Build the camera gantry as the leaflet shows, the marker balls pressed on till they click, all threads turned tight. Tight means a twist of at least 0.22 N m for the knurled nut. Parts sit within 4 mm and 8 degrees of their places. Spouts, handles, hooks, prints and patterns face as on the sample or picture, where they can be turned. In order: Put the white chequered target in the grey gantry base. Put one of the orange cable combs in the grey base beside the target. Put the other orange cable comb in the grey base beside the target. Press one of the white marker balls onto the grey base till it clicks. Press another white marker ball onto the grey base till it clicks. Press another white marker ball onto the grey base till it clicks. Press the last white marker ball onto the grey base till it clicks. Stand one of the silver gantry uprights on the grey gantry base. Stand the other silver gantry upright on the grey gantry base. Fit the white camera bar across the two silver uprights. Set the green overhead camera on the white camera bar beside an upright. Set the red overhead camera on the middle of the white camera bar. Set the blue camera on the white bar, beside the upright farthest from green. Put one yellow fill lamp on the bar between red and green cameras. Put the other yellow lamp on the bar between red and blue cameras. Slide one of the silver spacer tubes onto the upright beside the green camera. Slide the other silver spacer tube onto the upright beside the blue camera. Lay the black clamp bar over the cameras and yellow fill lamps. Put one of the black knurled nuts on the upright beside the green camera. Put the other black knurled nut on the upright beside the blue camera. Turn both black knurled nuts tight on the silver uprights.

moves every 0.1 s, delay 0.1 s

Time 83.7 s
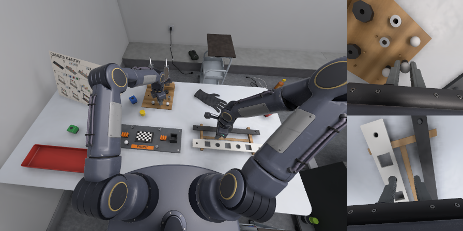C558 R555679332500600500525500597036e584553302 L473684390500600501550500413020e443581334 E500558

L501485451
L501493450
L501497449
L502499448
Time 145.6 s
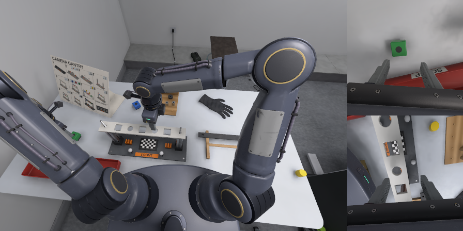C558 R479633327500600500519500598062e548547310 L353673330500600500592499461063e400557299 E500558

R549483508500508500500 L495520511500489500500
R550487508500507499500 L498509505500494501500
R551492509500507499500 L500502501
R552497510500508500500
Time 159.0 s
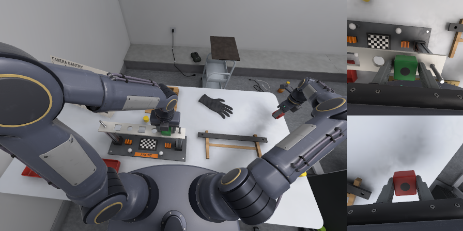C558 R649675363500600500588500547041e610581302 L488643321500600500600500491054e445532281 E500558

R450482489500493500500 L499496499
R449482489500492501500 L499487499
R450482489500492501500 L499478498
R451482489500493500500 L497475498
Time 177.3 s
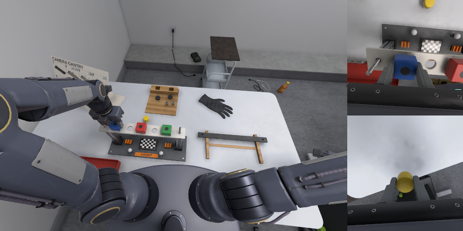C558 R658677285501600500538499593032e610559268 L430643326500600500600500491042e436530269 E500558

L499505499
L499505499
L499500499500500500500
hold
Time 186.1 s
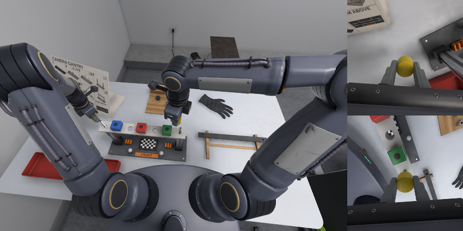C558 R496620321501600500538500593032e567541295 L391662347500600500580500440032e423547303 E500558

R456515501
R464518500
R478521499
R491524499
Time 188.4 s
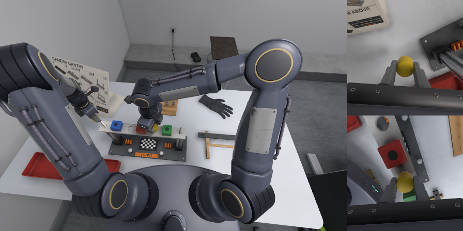C558 R474640321500600500538500593032e545550313 L392662347500600500580500440032e423547303 E500558

R501505499
R501505499
R501505499
R501505499
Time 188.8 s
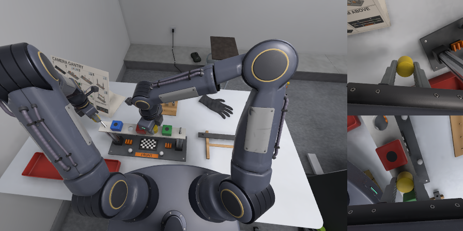C558 R474643321500600500538500593032e545551314 L392662347500600500580500440032e423547303 E500558

R501505499
R502504499
hold
R501499499
hold
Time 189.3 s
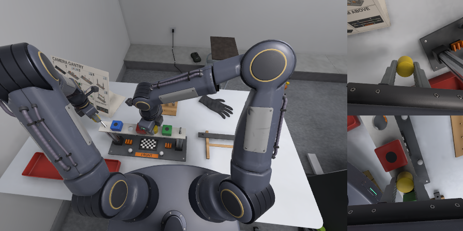C558 R474643322500600500538500593032e544551314 L392662347500600500580500440032e423547304 E500558

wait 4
R501500499500500500514
R501501499
hold
hold
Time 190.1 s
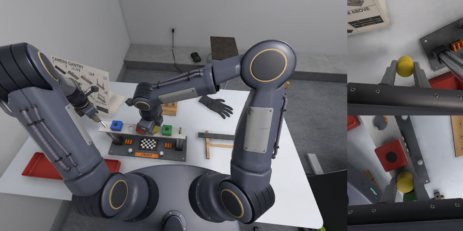C558 R474643321500600500538500593032e544551314 L391662347500600500580500440032e423547303 E500558

R501499499
R501496499
R501487499
R501477500500500500488
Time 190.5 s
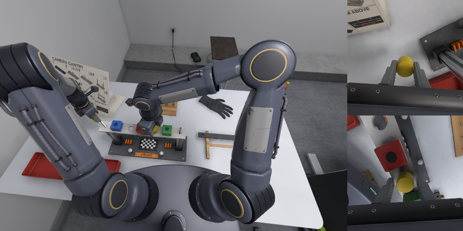C558 R474643321500600500538500593046e544551314 L392662347500600500580500440032e423547303 E500558

R502474503
R504477508
R508486521
R512494534
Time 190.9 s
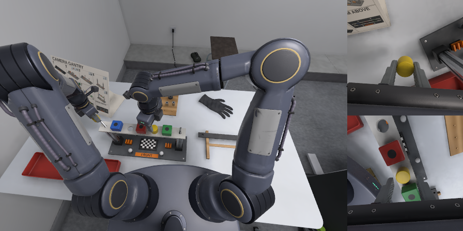C558 R475633323500600500538500593044e547548311 L392662347500600500580500440032e423547303 E500558

R514503544
R515511546
R514522544e504520521
R513530539e502523522
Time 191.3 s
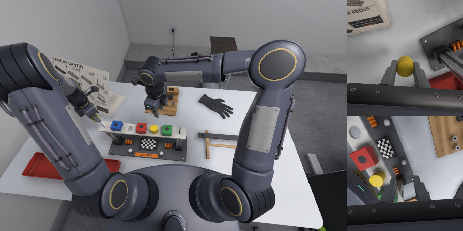C558 R480634341500600499538500593034e550552315 L392662347500600500580500440032e423547303 E500558

R513534538e500524521
R512534537e499525520
R512534537
R512534536
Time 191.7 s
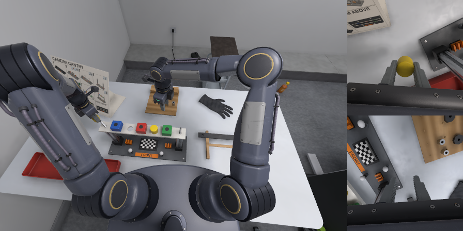C558 R485649358501600499538501593034e550563325 L391662347500600500580500440032e423547303 E500558

R512534537
R512534537
R512533537
R512534537
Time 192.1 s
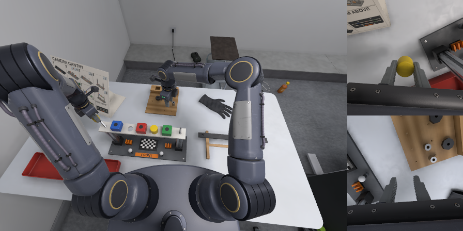C558 R490664374500600499538501593034e548575332 L391663347500600500580500440032e423547303 E500558

R511532535
R511530533
R508522525
R506515517
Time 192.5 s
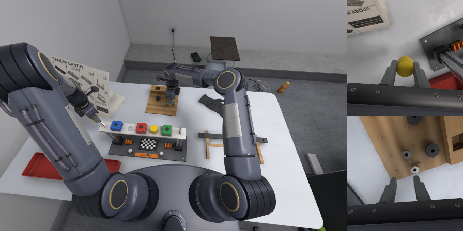C558 R494678390500600499538501593034e545590338 L391663347500600500580500440032e423547303 E500558

R503507508
hold
hold
hold
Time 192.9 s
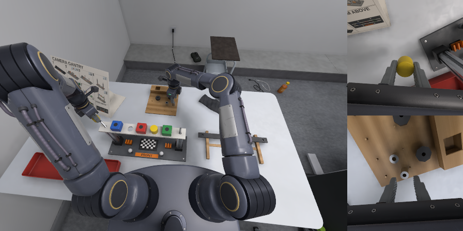C558 R496683395500600499538500593034e543596339 L392663346500600500580500440032e423547303 E500558

hold
hold
R500498499
hold
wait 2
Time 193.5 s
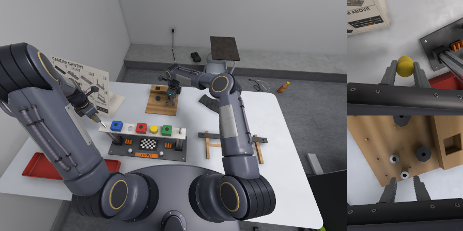C558 R495682395500600500538500593034e543595339 L391663347500600500580500440032e423547303 E500558

R500506499
R500514499
R500519499e500516502
R500519499
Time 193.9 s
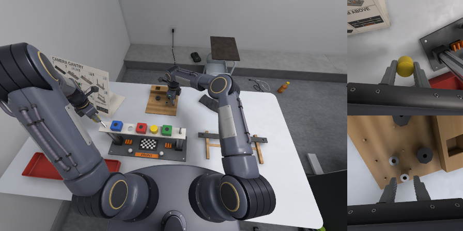C558 R495687395500600500538500593034e542597339 L392663347500600500580500440032e423547303 E500558

R500516499500501501500
R501513499
R501507499
hold
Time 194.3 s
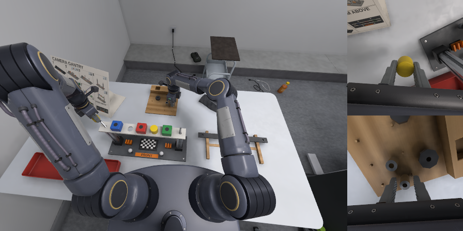C558 R495693395500600500538501592034e542602340 L391662347500600500580500440032e423547303 E500558

hold
R501498499501500500474
hold
R501499499
hold
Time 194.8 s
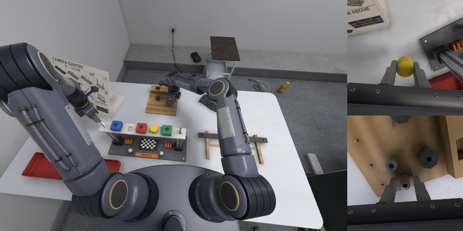C558 R495693395500600500538500592034e542602340 L391662347500600500580500440032e423547303 E500558

hold
hold
hold
hold
R502489497 L505488497500501500500
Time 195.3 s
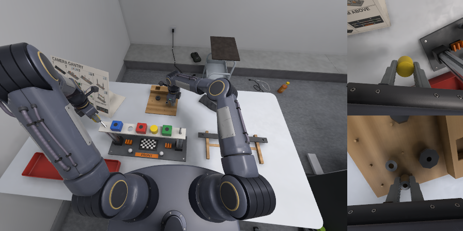C558 R495693395500600500538500592018e542602340 L391662347500600500580500440032e423547303 E500558

R504478493 L510475495500502500500
R511472483 L514462493500503500500
R519472473499500500500 L517455492500503500500
R525478465 L519451491500504501500
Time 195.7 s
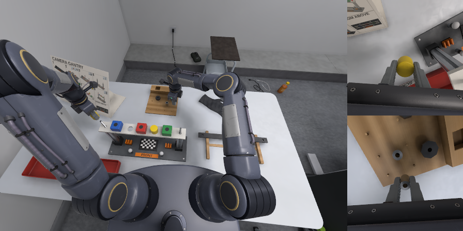C558 R498684390500600501538499592018e546595339 L396651345500600500578500437032e426541295 E500558

R528486459 L520450491500504500500
R530493456e534473485 L522451491500504500500
R530498456 L524454489500505500500
R530501456 L531463486500507500500
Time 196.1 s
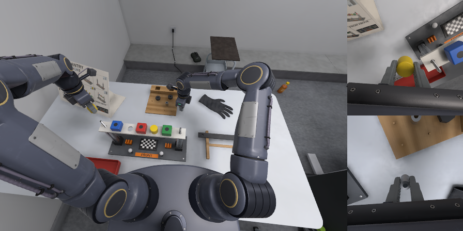C558 R510679373500600500538500592018e561580333 L404630341500600500574500432032e426534277 E500558

R530501456 L538474483499508500500
R529500457 L544487480499509500500
R526500461 L548498479500510500500
R520501470 L548506479500510499500
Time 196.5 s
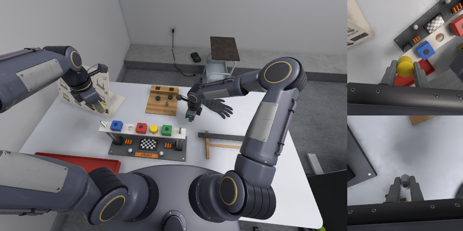C558 R523680355499600500538500592018e571570325 L421621334499600500565500424032e421533262 E500558

R514501478 L548511479500510499500
R507500489 L543514481500509500500
L535516484500508500500
R500499499 L522520490500505499500
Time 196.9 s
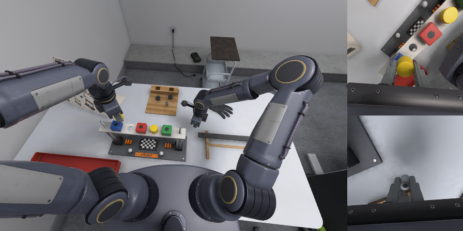C558 R528680348500600500538500592018e575565321 L441626326499600500553501415032e419533259 E500558

L510522495
L503521498
L500519499
L500511499
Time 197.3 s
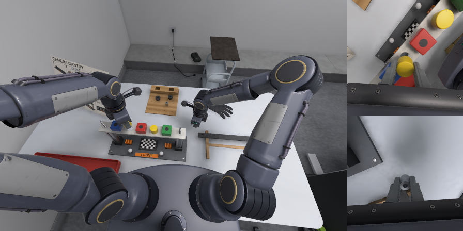C558 R528680348500600500538500592018e575565320 L445635324500600500550500414032e422532263 E500558

hold
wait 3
R500500499
hold
R500500499
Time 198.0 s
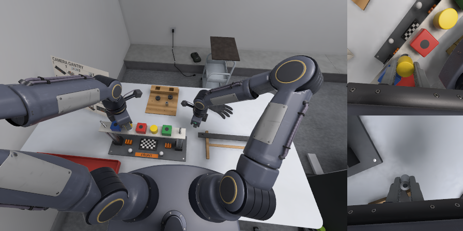C558 R528680348500600500538500592018e575565320 L445637324500600500550500414032e424532265 E500558

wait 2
L500500499
L500502499
L499504498
L499505499
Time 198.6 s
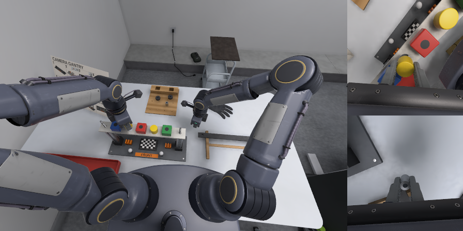C558 R528681348500600500538500592018e575566321 L445638324500600500550500414032e424532265 E500558

L500505499
L500505499
L500505499
L500505499e508500505
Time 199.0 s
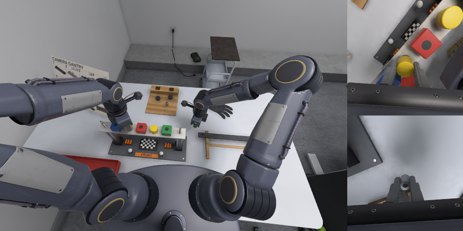C558 R528681348500600500538500592018e575566321 L445641324500600500550500414032e425532267 E500558

L500505499
L500505499
L500505498
L500505499
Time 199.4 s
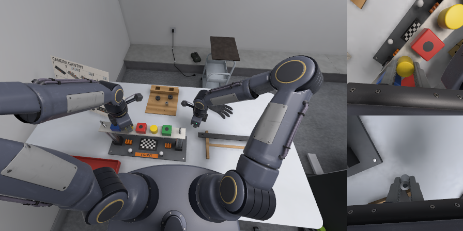C558 R528680348500600500538500592018e575565320 L445643324500600500550500414032e428532268 E500558

L500505499
L500505499
L500499499
hold
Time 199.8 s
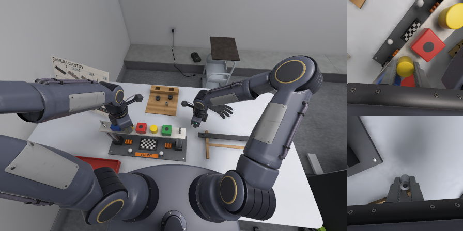C558 R528680348500600500538500592018e575566321 L445644324500600500550500414032e428532270 E500558

L500500499
hold
hold
hold
R510499499 L501500499500500500514
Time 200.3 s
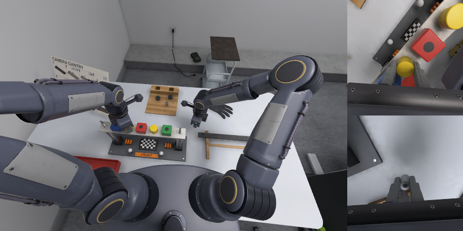C558 R528680348500600500538500592018e575565320 L445644324500600500550500414032e428532269 E500558

R522499499 L501501499
R534499499
R542499499
R547500498 L500500499
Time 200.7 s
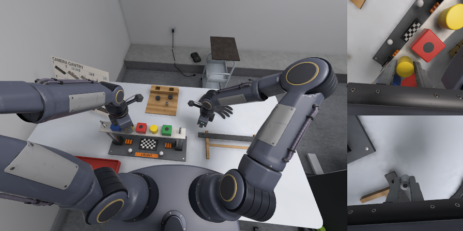C558 R539680348499600500538501592018e580564317 L445644324500600500550500414045e428532269 E500558

R547500498 L500496499
R546499499 L499486499
R541499499 L500476500500500500488
R533499499500500499500 L502473503
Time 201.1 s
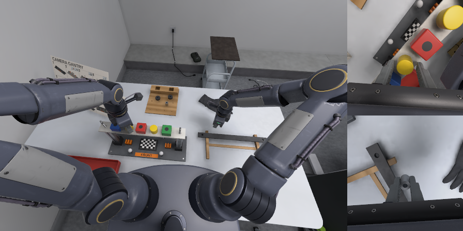C558 R559680348499600500538501592018e591563308 L445640324500600500550500414046e427532267 E500558

R521499499e511502492 L505477509500499500500
R511499500 L512485523499496500500
L520495534499494500500
L524503541500493500500
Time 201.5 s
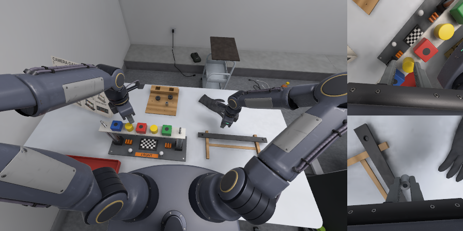C558 R567680348500600500538500592018e596564304 L449632332500600499554499416034e427532267 E500558

L524509543501493500500
L523519542501493500500
L521528537501494500500
L521533536501494499500
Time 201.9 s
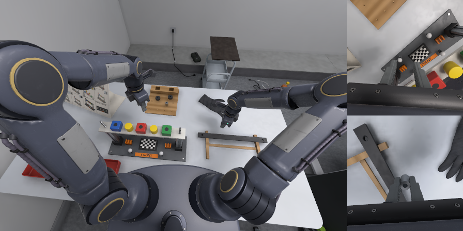C558 R566680348500600500538500592018e596564304 L459638350500600499562499422034e443534285 E500558

L519534534501494499500e530524541
L518535534501495500500
L519535534501495500500
L519536534500494500500
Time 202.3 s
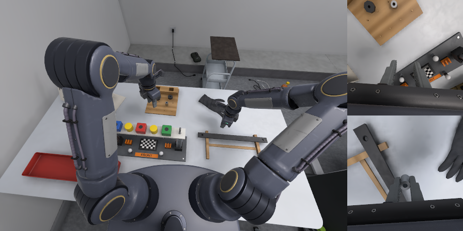C558 R566680347500600500538500592018e595563304 L468653366500600499568500427034e456544303 E500558

L519535534501494500500
L519535534501495499500
L519536534501495499500
L518535534501494500500
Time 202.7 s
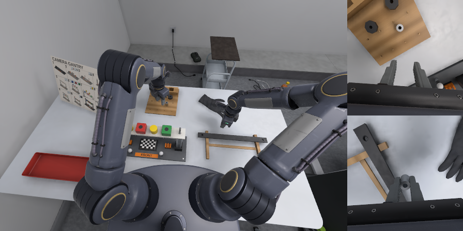C558 R566680347500600500538500592018e595563304 L477669381500600499574499433034e464560319 E500558

L517531531501494500500
L513524524501496500500
L508516517501497500500
L504508508
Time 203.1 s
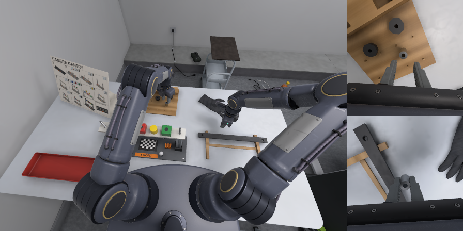C558 R566680347500600500538500592018e595563303 L483682393500600499579500439034e470578329 E500558

hold
L499499499
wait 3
L498499499
R498499499 L497499499
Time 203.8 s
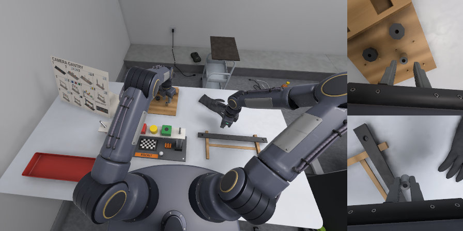C558 R566680347500600500538500592018e595563304 L484683394500600500579500439034e471581330 E500558

hold
hold
hold
L499506500
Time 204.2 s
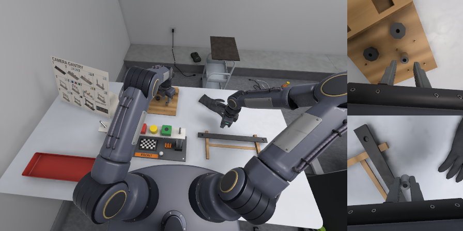C558 R566680347500600500538500592018e595563304 L484683394500600500579500439034e470581330 E500558

L499514500
L499518500500500499500
L499518500
L499516499
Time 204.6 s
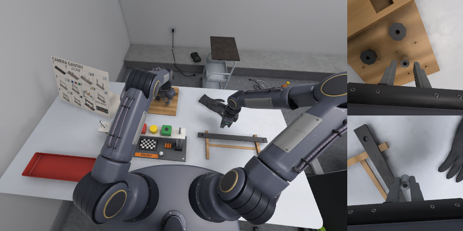C558 R566680347500600499538500592018e595563304 L484688395500600499579500439034e470584332 E500558

L499512499
L499506499
hold
hold
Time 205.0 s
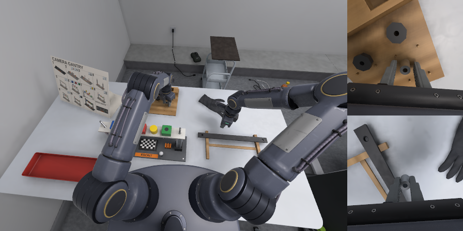C558 R566680347500600500538500592018e595563304 L483694395500600499579499439034e470588333 E500558

L500499499500500500474
hold
hold
hold
hold
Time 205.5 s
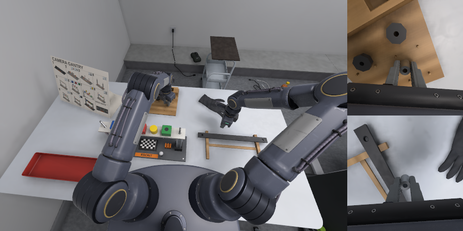C558 R566680347500600500538500592018e595563304 L484694395500600499579499439020e470588333 E500558

hold
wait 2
R492491495 L497489497
R483481492 L493477494
R473471489 L484470486501500500500
